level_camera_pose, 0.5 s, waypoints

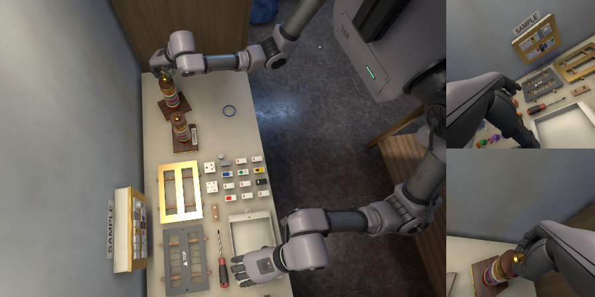R -233 827 616, -1 100 -2, -93 0 38, 19, tips 15 30 124, 22 64 126, 5 64 125, -12 42 56, -28 40 51. L 86 804 -31, 0 100 0, 95 0 30, 96, tips 15 12 123, 26 -105 124, 5 -106 125, -16 -106 122, -40 -102 103. Base. Camera 1062, 0 93 36, 100 0 0
R442707404499600498407500538019t500500500i500500500m500500500r500500500l500500500 L521701242500600500595500530096t500500500i500500500m500500500r500500500l500500500 B500500500

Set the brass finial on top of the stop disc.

R442709404498600498407499538005t501514496i499491497m500494498r500501500
